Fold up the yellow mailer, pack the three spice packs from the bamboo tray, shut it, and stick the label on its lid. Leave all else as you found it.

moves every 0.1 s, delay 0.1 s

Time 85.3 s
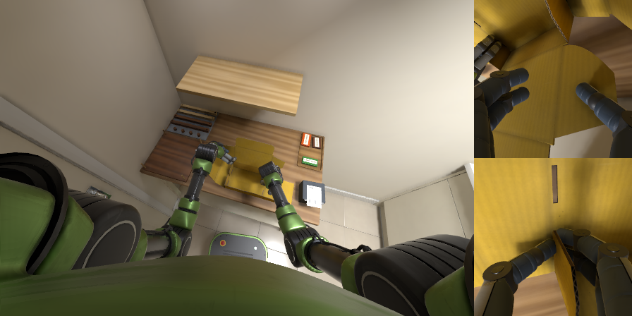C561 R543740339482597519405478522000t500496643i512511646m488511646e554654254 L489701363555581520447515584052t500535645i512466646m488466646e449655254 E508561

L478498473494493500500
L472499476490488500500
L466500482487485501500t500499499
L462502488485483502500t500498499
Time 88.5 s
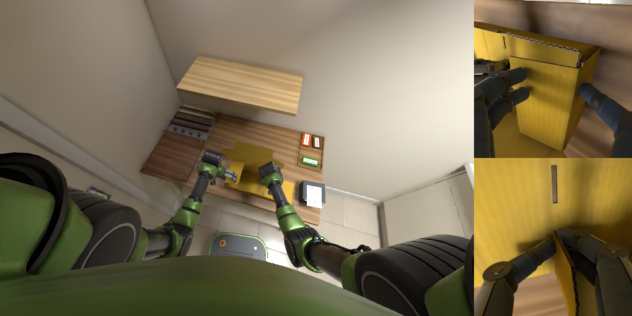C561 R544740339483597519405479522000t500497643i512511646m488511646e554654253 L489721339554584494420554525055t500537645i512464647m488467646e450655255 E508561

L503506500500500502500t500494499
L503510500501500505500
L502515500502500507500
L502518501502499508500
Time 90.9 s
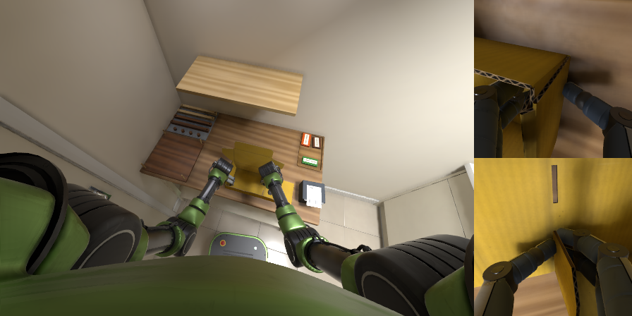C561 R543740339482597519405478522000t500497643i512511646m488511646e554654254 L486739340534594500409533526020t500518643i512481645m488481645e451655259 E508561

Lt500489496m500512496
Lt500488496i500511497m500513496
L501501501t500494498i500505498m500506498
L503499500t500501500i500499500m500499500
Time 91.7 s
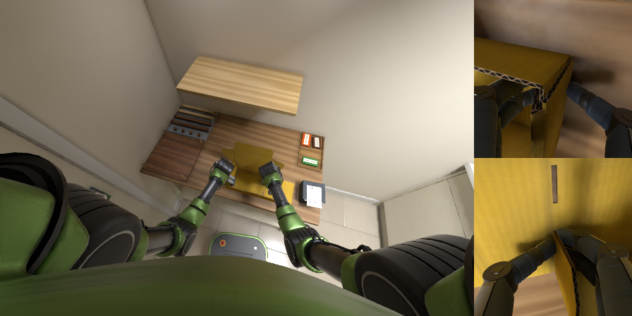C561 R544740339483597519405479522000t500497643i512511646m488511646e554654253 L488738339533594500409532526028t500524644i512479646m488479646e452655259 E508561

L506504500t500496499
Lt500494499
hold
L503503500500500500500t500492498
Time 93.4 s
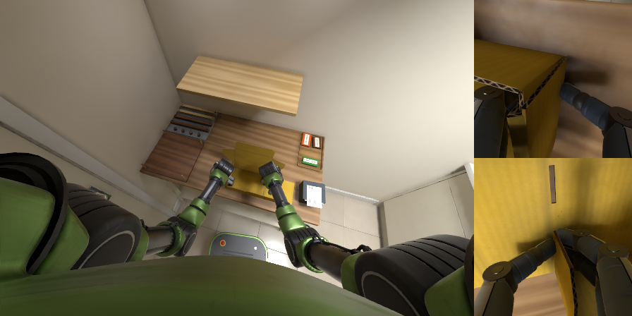C561 R544740339483597519405479522000t500496643i512511646m488511646e554654253 L486739339533595500409532526005t500513641i512492642m488492643e452655259 E508561

Lt500482492
L502500502t500481492i500512496m500513495
L502499502t500480491i500513494m500514494
Li500514494
Lt500479490m500515494
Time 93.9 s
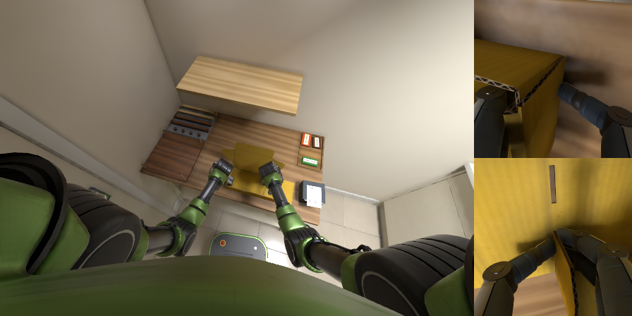C561 R544740339483597519405479522000t500497643i512511646m488511646e554654253 L486739339533594500409532526004t500512641i512492644m488491644e452655259 E508561

Lm500515493
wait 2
R500506499t500504499i500494499m500496499
R500500499t500501500i500499500m500499500
R500493499t500498500i500501500m500501500
R500486499t500497500i500502500m500503500
R500476499t500496500i500503499m500504500
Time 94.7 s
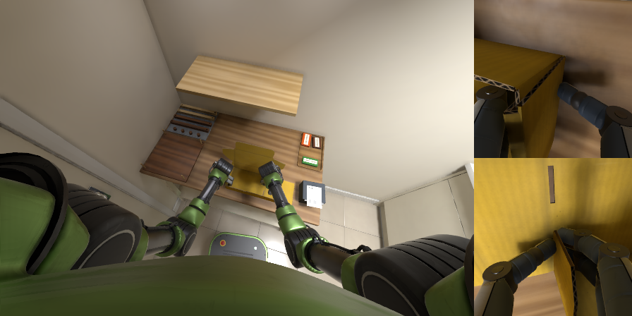C561 R543739338483597519405479522000t500495644i512513647m488512647e554654252 L486739339533594500409532526004t500512641i512491644m488491644e451655258 E508561

R500468498t500489500i500507499m500508500 Lt500479490i500516493m500517492
R499459498t500486501i500509500m500508500
R497454499500500501500t500488501i500506500m500506500 L499500499
R486456503502501505500t500493501 L497500500
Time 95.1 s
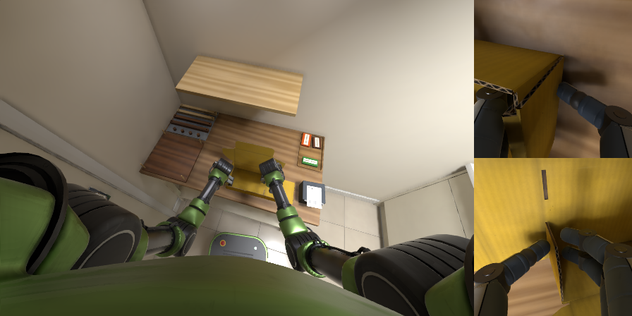C561 R543730338483597519405479522015t500486644i512518646m488518647e554654249 L486739338533594500409532526004t500511642i512491644m488491644e451655258 E508561

R472463507503502510500t500497501 L495500502
R455474512505504514500t500498501 L491500502
R444483514506504517500 L487500503
R437490515507505518500 L482500504
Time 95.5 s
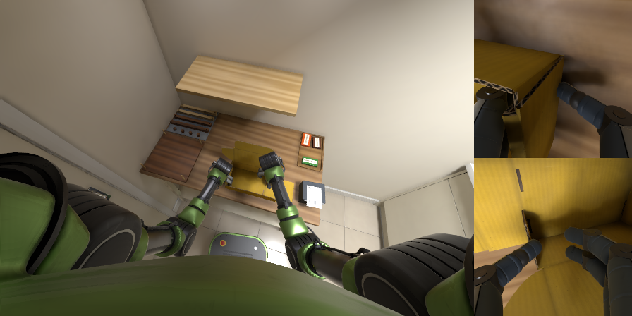C561 R535716340475594522407470523025t500478645i512521646m488521647e554654248 L484739339533594500409532526004t500511642i512491645m488490645e451655258 E508561

R435494516507505518500 L478499505
R435496516506505518500 L477499505
R435498516506504519500 L477499505
R435499517506504519500 L479500505i500518491m500518491
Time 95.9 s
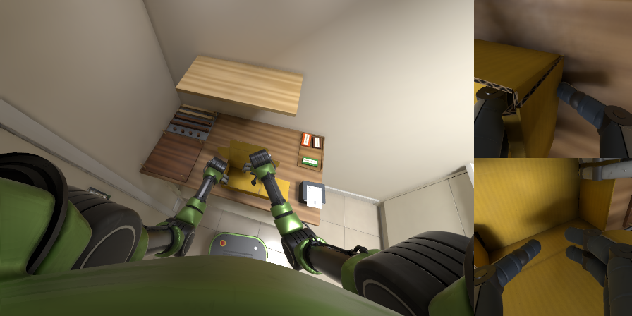C561 R513714346458585531417450525026t500478646i512521646m488521647e552654252 L478739341533594500409532526004t500511642i512491645m488490645e450655258 E508561

R435499517507505519500 L482500504
R438500517506505518500 L486500503
R443500517506505517500 L490499502
R453499515505504514500
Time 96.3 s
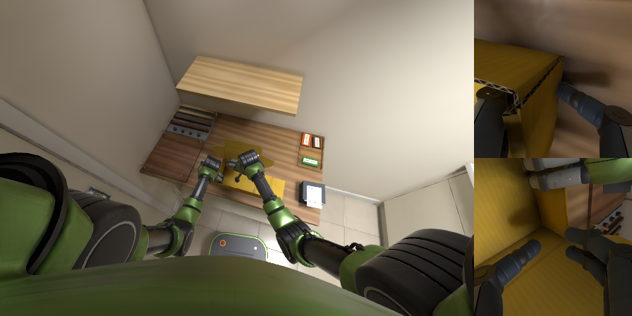C561 R490713351443572539431432525026t500478646i512521646m488521647e547652256 L471739342533594500409532526004t500511642i512491644m488491645e450655257 E508561

R464499512504503511500
R479499508
hold
hold
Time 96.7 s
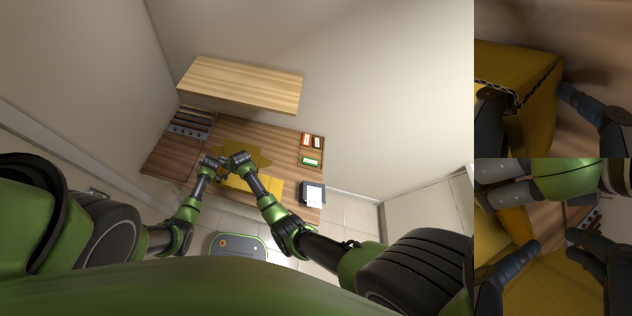C561 R476713356435562545442422525026t500478646i512521646m488521647e544651261 L470739343533594500409532526004t500511642i512491644m488491645e450655257 E508561

hold
hold
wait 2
R500499497
R500498497
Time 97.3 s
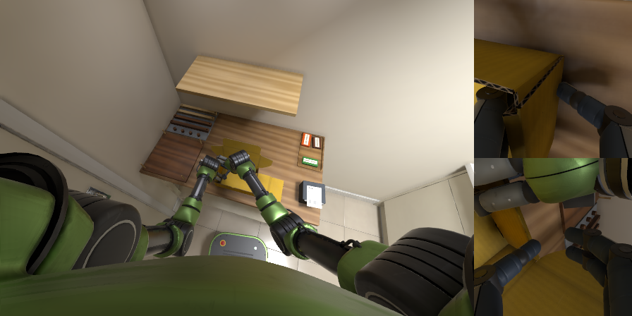C561 R476713357435561545443422524026t500478646i512521646m488521647e543651261 L470739343533594500409532526004t500511642i512491644m488491645e450655257 E508561

hold
hold
hold
R496503503
R492507507
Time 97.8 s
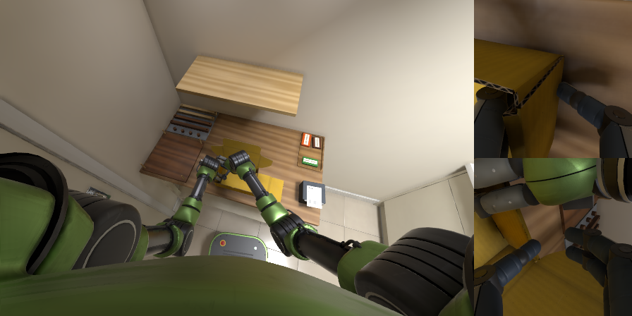C561 R476712356435561545443422524026t500478646i512521646m488521647e543651261 L470739343533594500409532526004t500511642i512491644m488491645e450655258 E508561

R491511507500501501500
R495512503
R499511500
R501510498
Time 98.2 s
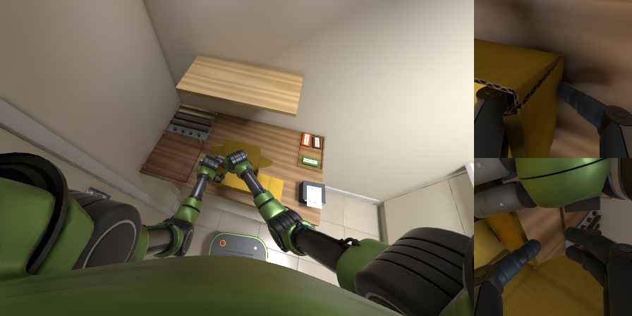C561 R473716358435561545444421525026t500478646i512521646m488521647e541649264 L470739343533594500409532526004t500511642i512491644m488491645e450655257 E508561

R502511497
R503512496t500495501
R503513496t500492502
R503514496t500488503
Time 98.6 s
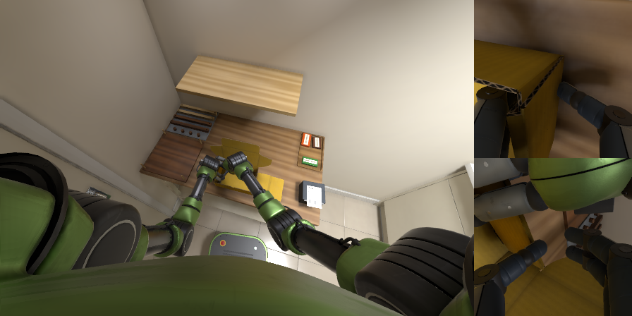C561 R473718359435561545444421525018t500486643i512521646m488521647e541649265 L470739343533594500409532526004t500512642i512491644m488491645e450655258 E508561

R502512496t500485505
Rt500480506
Rt500476507
Rt500473508
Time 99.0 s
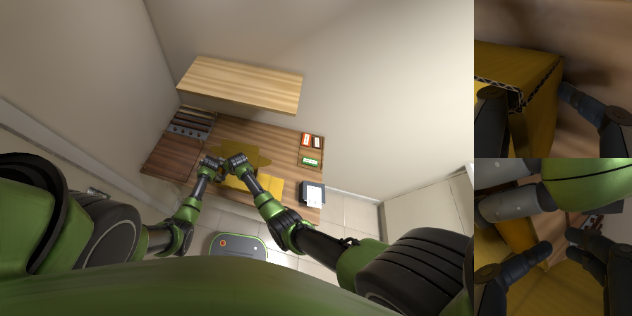C561 R473720358435560546444421524013t500491640i512521646m488521647e541649265 L470740343533594500409532526004t500512642i512491644m488491645e450655258 E508561

Rt500471508
Rt500468508
Rt500466507 Lt500483492i500513494m500514494
Rt500464507 Lt500487494i500510495m500511495
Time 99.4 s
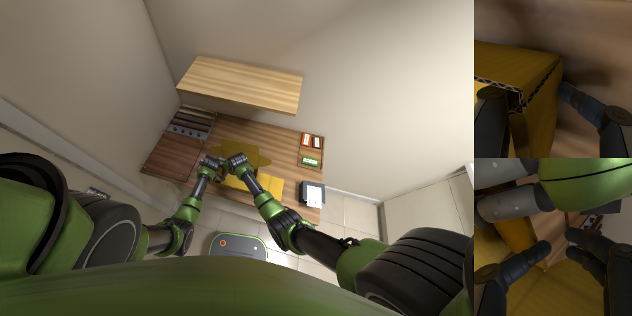C561 R473719359435560546444421524015t500489642i512521646m488521647e541649265 L470740343533594500409532526004t500512642i512491644m488491645e450655259 E508561

Rt500462506 Lt500490496i500508497m500509497
Rt500460506 Lt500491497i500507497m500507497
Rt500460505 Lt500492497i500506497
R502513497t500460504 Lt500493497i500505497m500506497
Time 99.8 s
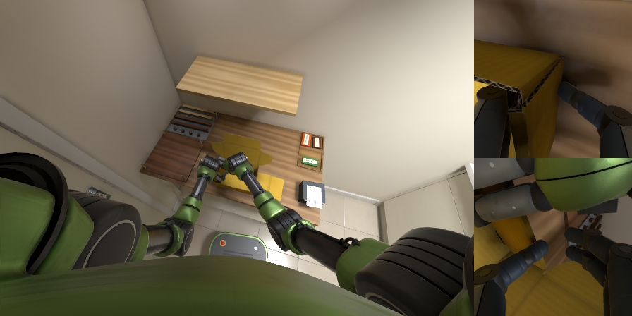C561 R473719359435560546444421524018t500486643i512521646m488521647e541649265 L470740343533594500409532526005t500512643i512491645m488491645e450655259 E508561

Rt500460504 Lt500494498i500505498
L500498500500500499500i500504498m500505498
Lt500493498i500505498m500506498
L499499500
